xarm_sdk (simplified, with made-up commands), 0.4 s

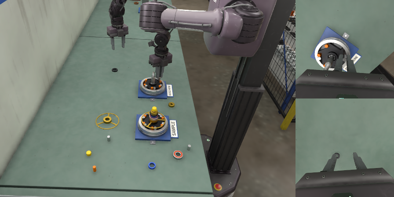R 567 -264 120, 0 0 -100, -85 -53 0, 52. L 325 -59 73, 0 1 -100, -85 -53 0, 11. Base. Camera 377 1003 762, 0 -78 -62, -100 -4 5
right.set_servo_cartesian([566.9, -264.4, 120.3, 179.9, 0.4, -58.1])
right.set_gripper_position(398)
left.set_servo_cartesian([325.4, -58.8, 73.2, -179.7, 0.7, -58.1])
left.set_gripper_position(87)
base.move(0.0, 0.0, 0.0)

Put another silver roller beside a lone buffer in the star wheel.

right.set_servo_cartesian([566.9, -264.1, 120.4, 179.9, 0.3, -58.1])
left.set_servo_cartesian([325.1, -57.5, 54.2, -179.7, 0.6, -58.1])
left.set_gripper_position(68)
base.move(0.1, 0.0, 0.0)
